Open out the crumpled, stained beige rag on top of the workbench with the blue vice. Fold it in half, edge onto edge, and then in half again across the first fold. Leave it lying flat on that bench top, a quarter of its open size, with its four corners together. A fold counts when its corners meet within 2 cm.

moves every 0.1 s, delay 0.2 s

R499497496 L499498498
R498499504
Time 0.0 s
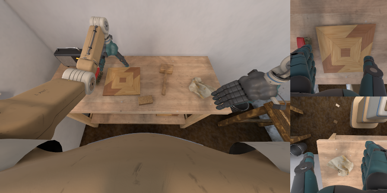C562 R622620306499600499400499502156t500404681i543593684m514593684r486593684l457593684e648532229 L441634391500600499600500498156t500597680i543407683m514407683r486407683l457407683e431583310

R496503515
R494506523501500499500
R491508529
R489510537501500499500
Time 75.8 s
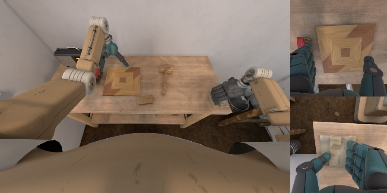C562 R642665332494600500400494499048t500462680i543535683m514535683r486535683l457535683e626590251 L441634391500600499600500498156t500597680i543407683m514407683r486407683l457407683e431583310

R497498498
R495498498
hold
hold
R499498499
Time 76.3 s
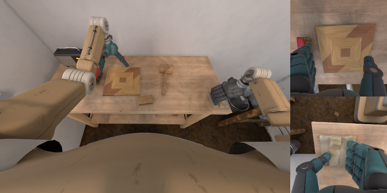C562 R640665332494600500400494499048t500462680i543535683m514535683r486535683l457535683e625590251 L441634391500600499600500498156t500597680i543407683m514407683r486407683l457407683e431583310

hold
R500497499t500497500i500503500m500503500r500503500l500503500
R504493499501500496500t500491500i500509500m500509500r500509500l500509500
R509488498501501493500t500486500i500514500m500514500r500514500l500514500
R511487497500501493500t500482500i500517500m500517500r500517500l500517500
R512488496500501494500t500480500i500518500m500518500r500518500l500518500
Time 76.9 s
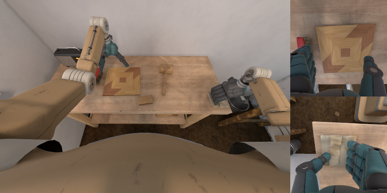C562 R641664332496600500400496499053t500460680i543538683m514538683r486538683l457538683e626590250 L441634391500600499600500498156t500597680i543407683m514407683r486407683l457407683e431583310

R511492496500500495500t500479500i500518500m500518500r500518500l500518500
R511496495500500496500t500479500i500518500m500518500r500518500l500518500
R510500496500500497500t500479500i500518500m500518500r500518500l500518500
R511503497t500479500i500519500m500519500r500519500l500519500
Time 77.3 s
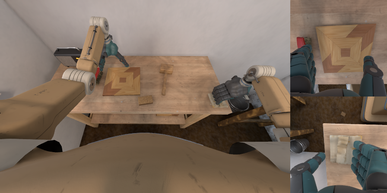C562 R647660331506600501400506500093t500440680i543559684m514559684r486559684l457559684e627588249 L441634391500600499600500498156t500597680i543407683m514407683r486407683l457407683e431583310

R510504498t500479500i500517500m500517500r500517500l500517500
R508502498t500481500i500512501m500512501r500512501l500512501
R504500498
Ri500507500m500507500r500507500l500507500
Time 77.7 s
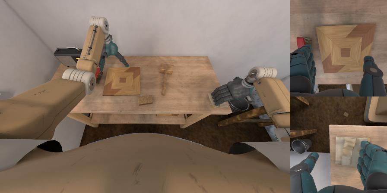C562 R652662330508600500400508500139t500417681i543582684m514582684r486582684l457582684e628588249 L441634391500600499600500498156t500597680i543407683m514407683r486407683l457407683e431583310

Rt500497499i500506499m500506499r500506499l500506499
hold
hold
hold
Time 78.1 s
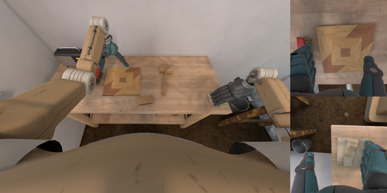C562 R653663330508600500400508500156t500404681i543592684m514592684r486592684l457592684e628588249 L441634391500600499600500498156t500597680i543407683m514407683r486407683l457407683e430583310

R499501499
R499505499
R498504499
R498501498
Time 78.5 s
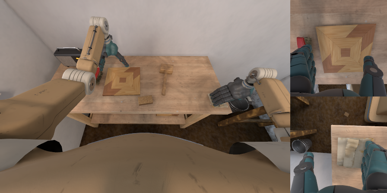C562 R653664330508600500400508500156t500404680i543593684m514593684r486593684l457593684e628588249 L441634391500600499600500498156t500597680i543407683m514407683r486407683l457407683e430583310

hold
R499499498
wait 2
R500499499
R509499499
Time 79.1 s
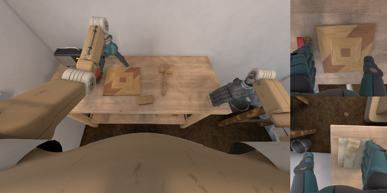C562 R653665330507600500400507500156t500404680i543593684m514593684r486593684l457593684e627589250 L441634391500600499600500498156t500597680i543407683m514407683r486407683l457407683e431583310

R519498498
R524498498500500498500
R525498499
R524498499
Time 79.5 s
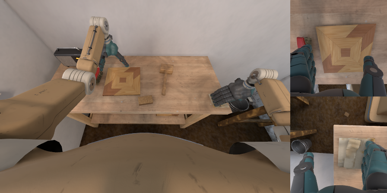C562 R658665330507600500400507500156t500404680i543594683m514594683r486594683l457594683e628587251 L441634391500600499600500498156t500597680i543407683m514407683r486407683l457407683e431583310

R523498499
R523498499r500499500
R523498498i500499500m500499500l500499500
R523498498500501497500
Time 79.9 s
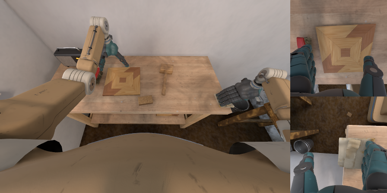C562 R668665330507600500400507500156t500404680i543594683m514594683r486594683l457594683e629584255 L441634391500600499600500498156t500597680i543407683m514407683r486407683l457407683e431583310

R521498498
R512498499
hold
Rr500499501
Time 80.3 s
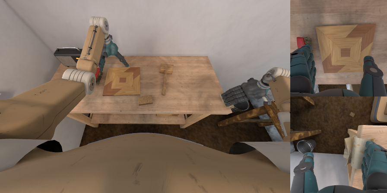C562 R679665330508600500400508500156t500404680i543594683m514594683r486594683l457594683e629580262 L441634391500600499600500498156t500597680i543407683m514407683r486407683l457407683e430583310

hold
R498499498i500499501m500499501l500499501
hold
Rr500498501
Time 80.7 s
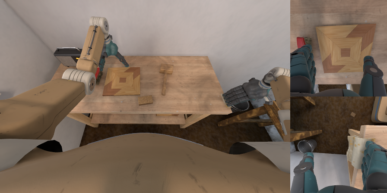C562 R680665330509600500400509500156t500404680i543594683m514594683r486594683l457594683e629580263 L441634391500600499600500498156t500597680i543407683m514407683r486407683l457407683e430583310

hold
Rl500498500
Ri500498500m500498500
hold
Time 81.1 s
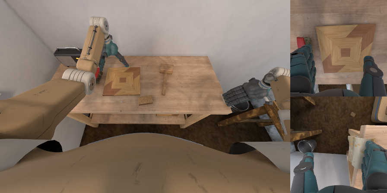C562 R680665330509600500400509500156t500404680i543594684m514594684r486594684l457594684e629580263 L441634391500600499600500498156t500597680i543407683m514407683r486407683l457407683e431583310

R497499498
R488499499
R478500499
R471500500
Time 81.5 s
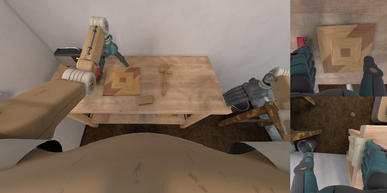C562 R680665330509600500400509500156t500404680i543593683m514593683r486593683l457593683e629580262 L441634391500600499600500498156t500597680i543407683m514407683r486407683l457407683e431583310

R470500500i500501500m500501500l500501500
R470501500r500501500
R471501500501499500500
R471501500i500501500m500501500
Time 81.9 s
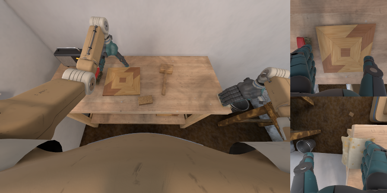C562 R670665331509600500400509500156t500404680i543592684m514592684r486592684l457592684e629583257 L441634391500600499600500498156t500597680i543407683m514407683r486407683l457407683e430583310

R471501500500500499500
R472500501
R472501502
R471501503
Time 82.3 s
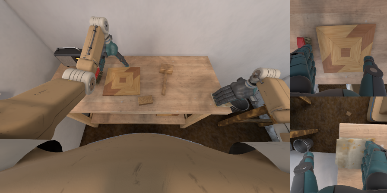C562 R659665332509600501400509500156t500404680i543593684m514593684r486593684l457593684e627587253 L441634391500600499600500498156t500597680i543407683m514407683r486407683l457407683e431583310

R471500503
R472500503
R473500503
R481500501
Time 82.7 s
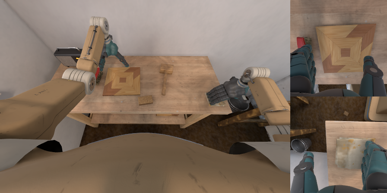C562 R648664334509600501400509500156t500404680i543593684m514593684r486593684l457593684e624591252 L441634391500600499600500498156t500597680i543407683m514407683r486407683l457407683e431583310

R491500499
hold
Rl500501500
R497498499500500500500
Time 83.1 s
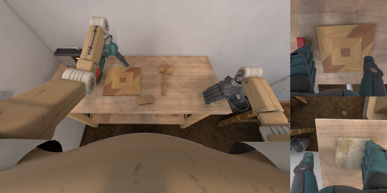C562 R641664335509600500400509500156t500404680i543593684m514593684r486593684l457593684e622594252 L441634391500600499600500498156t500597680i543407683m514407683r486407683l457407683e431583310

R496483505500500503500r500501500
R496464512500500505500r500501500
R495457523500500505500r500499500l500499500
R492464532500500503500r500499500
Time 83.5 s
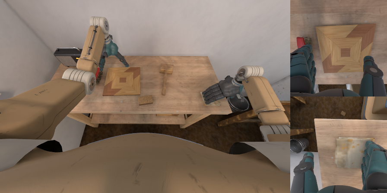C562 R640662336506600500400506500156t500404680i543594684m514594684r486594684l457594684e623593253 L441634391500600499600500498156t500597680i543407683m514407683r486407683l457407683e431583310

R490468540
R490472541500501500500
R493481527
R496492507500500500500
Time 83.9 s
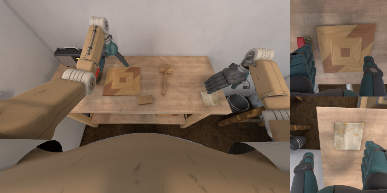C562 R638647349501600500400501500156t500404680i543593684m514593684r486593684l457593684e622586267 L441634391500600499600500498156t500597680i543407683m514407683r486407683l457407683e431583310

hold
hold
R500498498
hold
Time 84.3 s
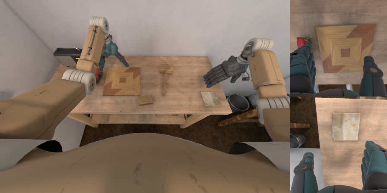C562 R637642356500600499400500500156t500404680i543593684m514593684r486593684l457593684e620584274 L441634390500600499600500498156t500597680i543407683m514407683r486407683l457407683e431583309

R497500498t500505500i500495500m500495500r500495500l500495500
R496504493501502500500t500511500i500490500m500490500r500490500l500490500
R496507489501503500500t500512500i500489500m500489500r500489500l500489500
R496508488500503500500t500511499i500489499m500489499r500489499l500489499
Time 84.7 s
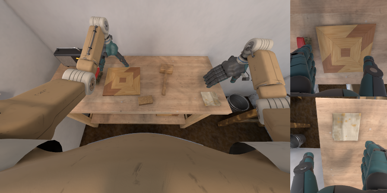C562 R636643356500600500400500500156t500404680i543592684m514592684r486592684l457592684e619584274 L441634391500600499600500498156t500597680i543407683m514407683r486407683l457407683e431583309

R495508489500503501500t500510499i500489499m500489499r500489499l500489499
R494508489500503501500t500511500i500489500m500489500r500489500l500489500
R494507489500502500500t500511500i500488500m500488500r500488500l500488500
R494507489500502500500t500511500i500488500m500488500r500488500l500488500
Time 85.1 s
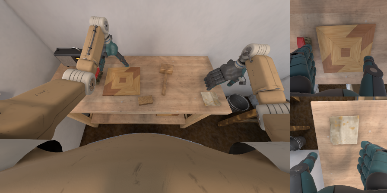C562 R635647352500600500400500505133t500418681i543577684m514577684r486577684l457577684e620587270 L441634391500600499600500498156t500597680i543407683m514407683r486407683l457407683e431583309

R495508489500503501500t500511500i500488500m500488500r500488500l500488500
R495508489500503501500t500511500i500488500m500488500r500488500l500488500
R495508489500503500500t500511500i500495500m500495500r500495500l500495500
R495508490501502500500t500511500i500495500m500495500r500495500l500495500
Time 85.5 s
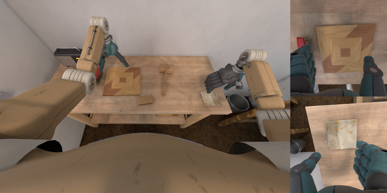C562 R633651348499600500400499509108t500429681i543563684m514563684r486563684l457563684e620589265 L441634391500600499600500498156t500597680i543407683m514407683r486407683l457407683e431583309

R495510491501502501500t500501500i500499500m500499500r500499500l500499500
R496513492500502501500t500508500i500494500m500494500r500494500l500494500
R498516494t500503500i500498500m500498500r500498500l500498500
R499519497t500508500i500497500m500497500r500497500l500497500
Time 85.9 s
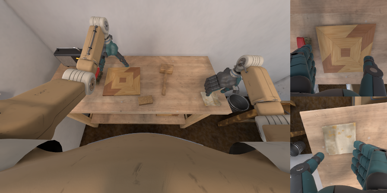C562 R631656344499600501401499513091t500439681i543556684m514556684r486556684l457556684e620592260 L441634391500600499600500498156t500597680i543407683m514407683r486407683l457407683e431583309

R499517498t500501500i500500499m500500499r500500499l500500499
Ri500500499m500500499r500500499l500500499
R499499499t500499500i500501500m500501500r500501500l500501500
hold
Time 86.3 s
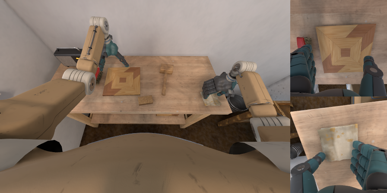C562 R631665343498600500401498514084t500444681i543553683m514553683r486553683l457553683e617595260 L441634391500600499600500498156t500597680i543407683m514407683r486407683l457407683e431583309

hold
hold
R499499499
R498502499
R498503498
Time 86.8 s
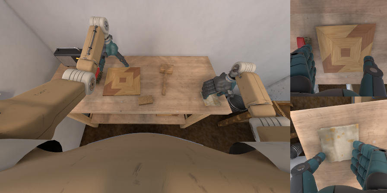C562 R631665343498600501401498514085t500443681i543554683m514554683r486554683l457554683e617595260 L441634391500600499600500498156t500597680i543407683m514407683r486407683l457407683e431583309

R498502498
Ri500499500r500499500
Rm500499500
hold
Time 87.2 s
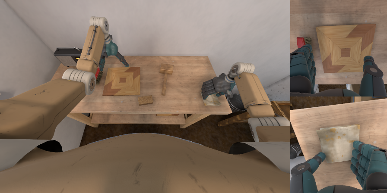C562 R630666343498600501401498514085t500443681i543554683m514554683r486554683l457554683e617596260 L441634391500600499600500498156t500597680i543407683m514407683r486407683l457407683e431583309

hold
R498499498t500504499i500495500m500495500r500495500l500495500
R496500499
R495500499t500503500i500499500m500499500r500499500l500499500
Rt500514499i500494500m500494500r500494500l500494500
Rt500523496i500490499m500490499r500490499l500490499
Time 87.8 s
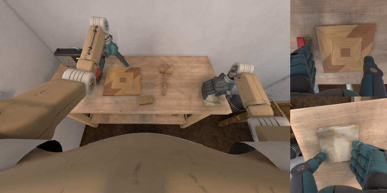C562 R629666343498600501401498513079t500445680i543551683m514551683r486551683l457551683e616596261 L441634391500600499600500498156t500597680i543407683m514407683r486407683l457407683e431583310

Rt500521497
Rt500513498i500491499m500491499r500491499l500491499
Rt500505500i500493500m500493500r500493500l500493500
Rt500500502
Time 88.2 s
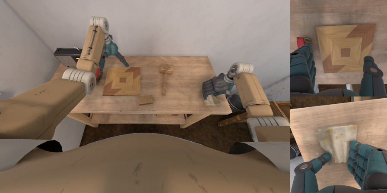C562 R629667343498600501401498513053t500463678i543542682m514542682r486542682l457542682e616596261 L441634391500600499600500498156t500597680i543407683m514407683r486407683l457407683e431583310

Ri500496501m500496501r500496501l500496501
Rt500498502
hold
Ri500498500m500498500r500498500l500498500
Rt500498500i500499500m500499500r500499500l500499500
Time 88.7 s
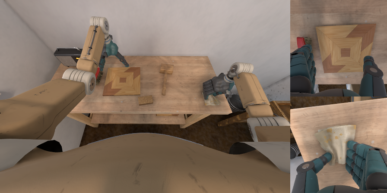C562 R629666344498600501401498513046t500464680i543536683m514536683r486536683l457536683e616596261 L441634391500600499600500498156t500597680i543407683m514407683r486407683l457407683e431583310

R502500497t500493501i500505501m500505501r500505501l500505501
Rt500485501i500512501m500512501r500512501l500512501
R503500497t500483500i500515500m500515500r500515500l500515500
Rt500484500i500513500m500513500r500513500
Rt500486499i500510499m500510499r500510499
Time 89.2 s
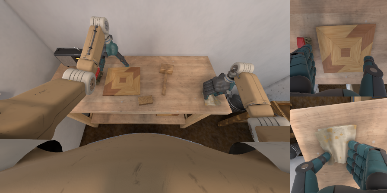C562 R630666343498600501401498513059t500457680i543542684m514542684r486542684l457542684e617596261 L441634391500600499600500498156t500597680i543407683m514407683r486407683l457407683e431583310

Rt500489500i500503500m500504500
Rt500491500m500501500r500504500
Ri500499500m500499500r500501500
Rm500500501l500499500
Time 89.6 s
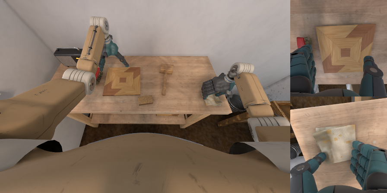C562 R630666343498600501401498513082t500444680i543553683m514553683r486553683l457553683e617596260 L441634391500600499600500498156t500597680i543407683m514407683r486407683l457407683e431583310

Rt500506500i500498500m500498500r500498500l500498500
Rt500514500i500495500m500495500r500495500l500495500
Rt500521499i500493500m500493500r500493500l500493500
Rt500518498i500493499m500493499r500493499l500493499
R499500498t500512499i500494500m500494500r500494500l500494500
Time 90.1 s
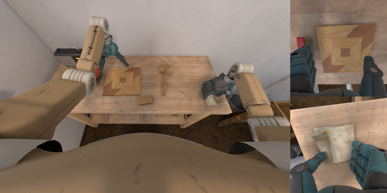C562 R630666343499600501401499513080t500445680i543551683m514551683r486551683l457551683e616596260 L441634391500600499600500498156t500597680i543407683m514407683r486407683l457407683e431583310

Ri500493500m500493500r500493500l500493500
Rt500503500
Rt500501501i500496500m500496500r500496500l500496500
R499493499i500497500m500497500r500497500l500497500
